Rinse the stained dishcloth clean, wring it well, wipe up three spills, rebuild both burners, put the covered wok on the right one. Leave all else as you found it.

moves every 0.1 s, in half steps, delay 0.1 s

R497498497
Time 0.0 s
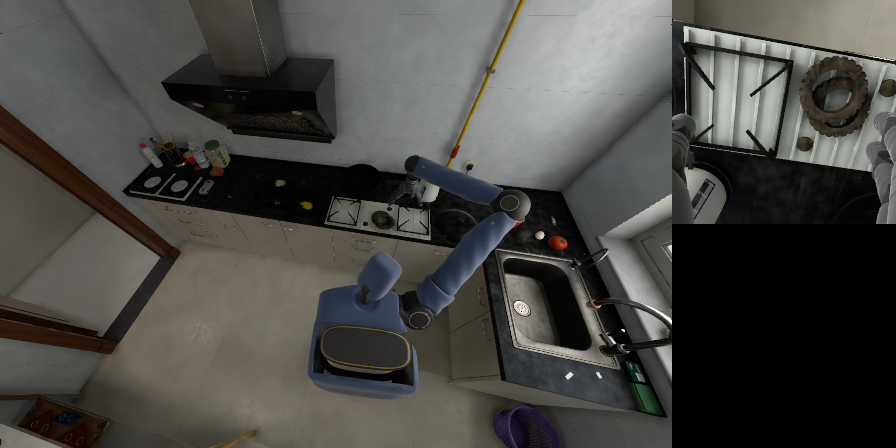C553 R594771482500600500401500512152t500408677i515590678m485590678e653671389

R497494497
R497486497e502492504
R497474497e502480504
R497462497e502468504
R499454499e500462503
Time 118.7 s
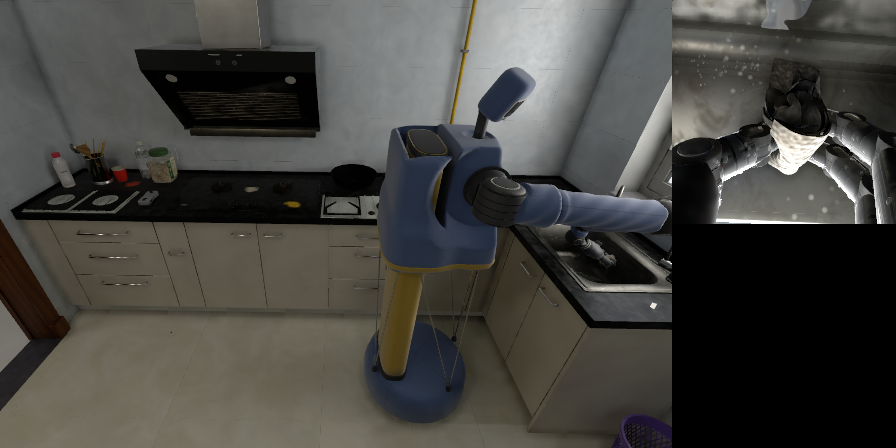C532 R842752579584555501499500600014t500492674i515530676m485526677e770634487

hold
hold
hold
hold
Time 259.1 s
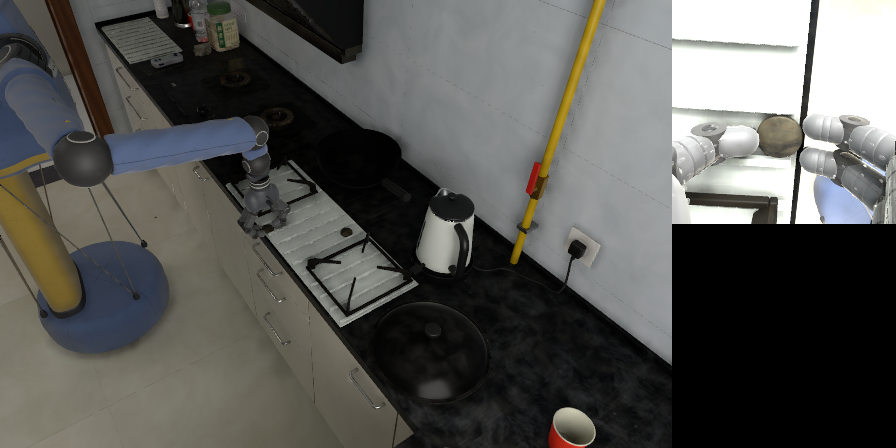C542 R444776542501600501416501445033t500468658i515523660m485524660e361660478

Rt500500501i500495500m500495500
Ri500495500m500495500
Ri500495500m500495500
Rt500505499i500498499m500498499
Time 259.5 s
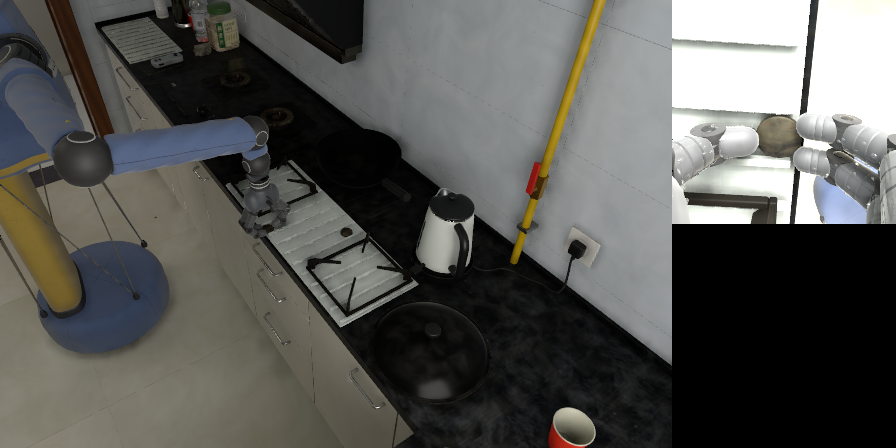C542 R444776542501600501416501445028t500468658i515519660m485519660e361660478

Rt500512497i500494497m500494497
Rt500518493i500490494m500490494
Rt500517493i500488493m500488493
Rt500516494i500487494m500487494
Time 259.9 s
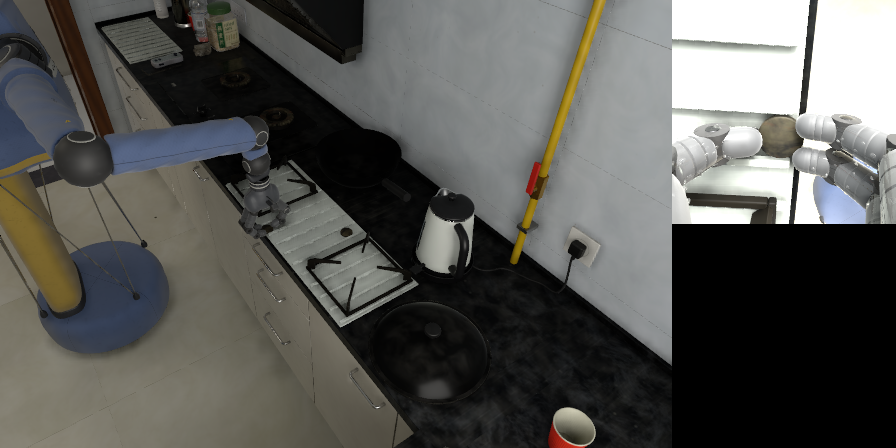C542 R444776542500600501416501445025t500471658i515518660m485518660e361660478

hold
Rt500514495
Rt500513496i500488496m500489495
R498500500t500510497i500490497m500491496
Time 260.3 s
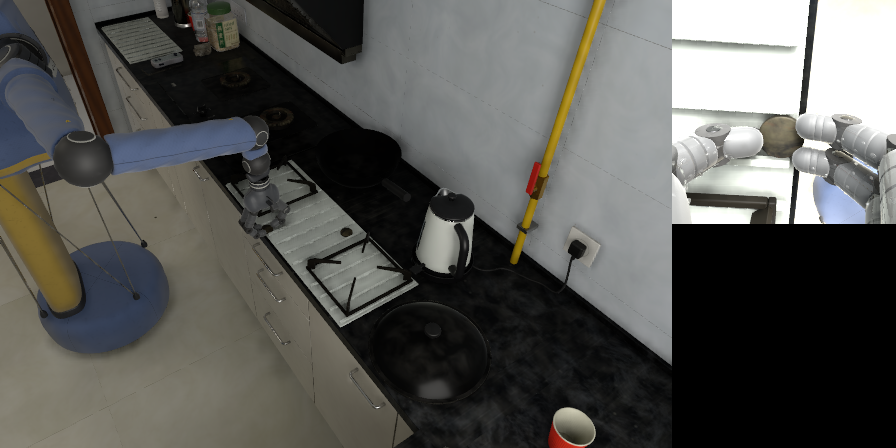C542 R444776542500600500416501445024t500472658i515518660m485518660e361660478

R496490500t500508498i500492497m500493497
R498474500t500505499i500494498m500494498
R504454504t500504498i500496498m500497498
R508438512
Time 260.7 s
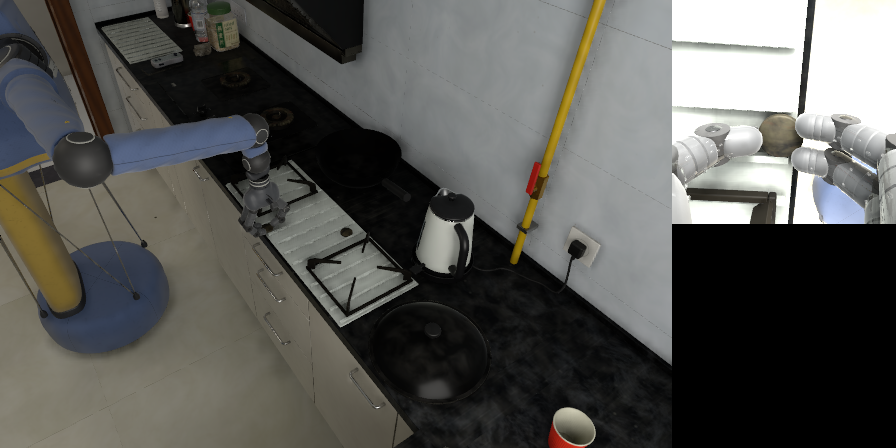C542 R444773542500600500416500445025t500471659i515518660m485517660e361660478

R506428532500502500500t500505498
R500426554500506500500m500497499
R488432576500510500500
R478442592498512500500
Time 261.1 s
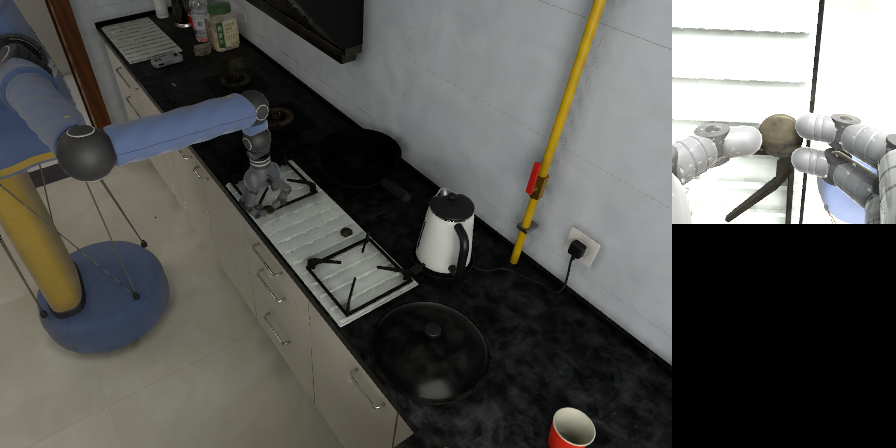C542 R445759550501600501415501448025t500471659i515518660m485517660e363657480

R472450598498514500500
R472452600500514500500e540462542
R472456604502514500500e538458542
R470462606502514500500e540462546
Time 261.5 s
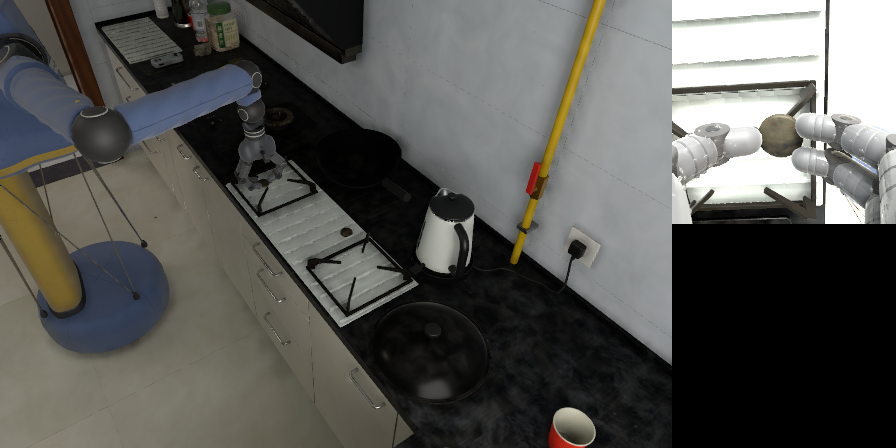C542 R440749571501600500410501457025t500471659i515518660m485517660e371650487

R470474606502514500500e544468554
R470478608500514500500
R470486608500514500500
R468492610502512500500e546462572
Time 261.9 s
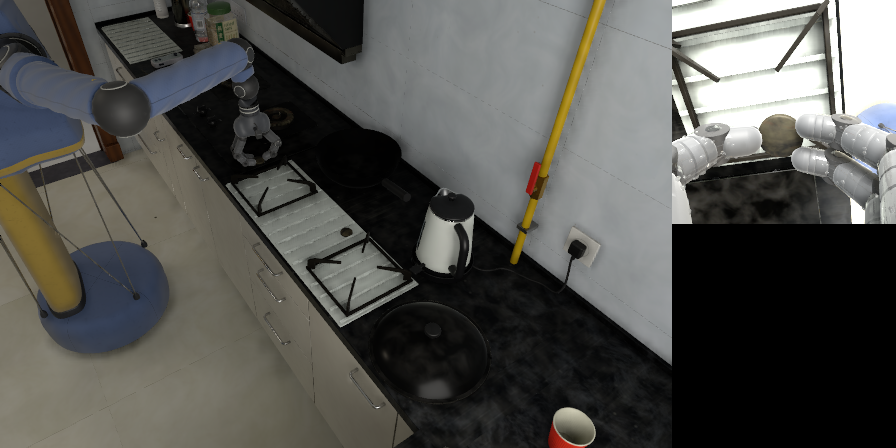C542 R434744593502600499406502466025t500471659i515518660m485517660e380641499

R470494608502512500500e542450574
R468494610502514500500e542456580
R470496610502514500500e542472580
R470498608502514500500e542484584
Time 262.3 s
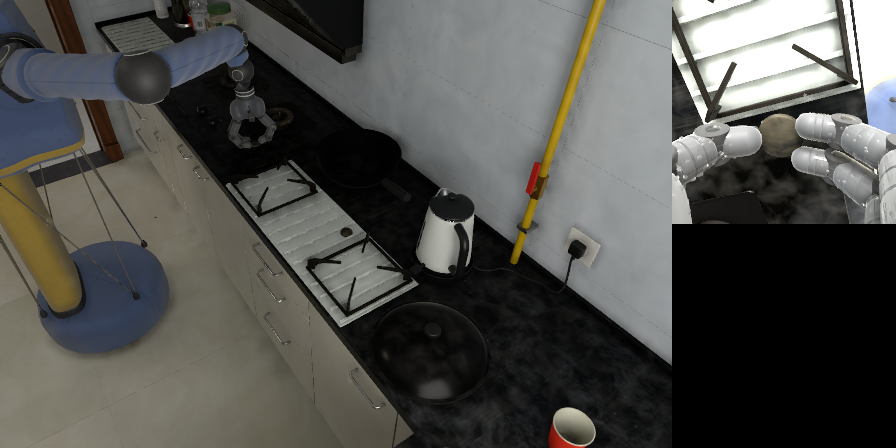C542 R428743617502600499403502476025t500471659i515518660m485517660e390631516

R470496610502514498500e540484586
R468498610502512498500e538486590
R468496608502512500500e534488592
R470496610502514500500e532492594
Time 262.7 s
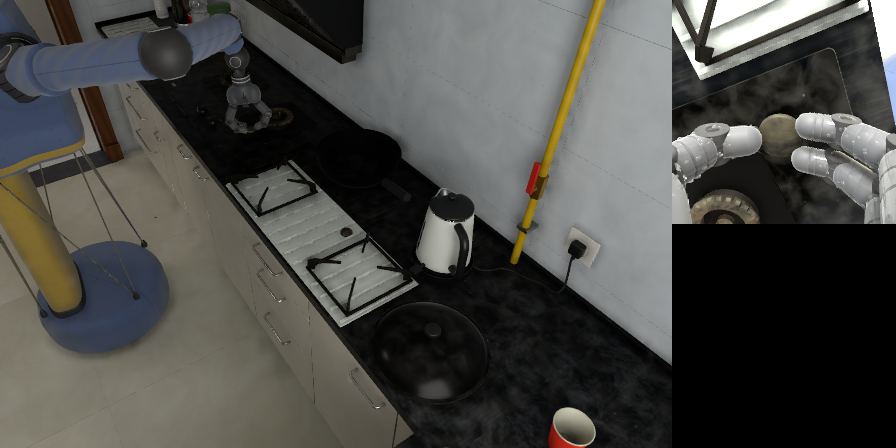C542 R422743640503600499401503486025t500471659i515518660m485517660e399627536

R470498608502514500500e528492598
R470496608502512498500
R470496610502512498500
R468498610500514500500e514482610
